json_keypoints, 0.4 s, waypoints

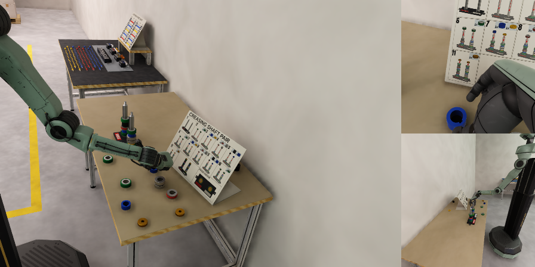R 510 -390 48, 24 47 -85, 89 -46 0, 33, tips 19 20 149, 19 92 150, 8 52 90, -13 48 79. Base. Camera -476 -1008 947, 80 33 -51, 45 -89 13
{"arm": {"points": [480.5, -446.4, 150.1, 486.1, -378.2, 48.0, 533.2, -402.8, 48.0], "thumb": [19.3, 20.0, 148.9], "index": [19.4, 92.1, 150.1], "middle": [7.9, 52.4, 89.6], "ring": [-13.4, 48.3, 79.3]}, "base": [0.0, 0.0, 0.000]}

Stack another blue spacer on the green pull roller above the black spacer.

{"arm": {"points": [488.4, -430.3, 121.7, 498.6, -364.6, 19.5, 536.9, -384.8, 19.5], "thumb": [19.2, 26.3, 148.8], "index": [19.5, 83.4, 150.2], "middle": [7.9, 52.4, 89.7], "ring": [-13.2, 48.2, 79.4]}, "base": [-0.1, 0.0, 0.000]}
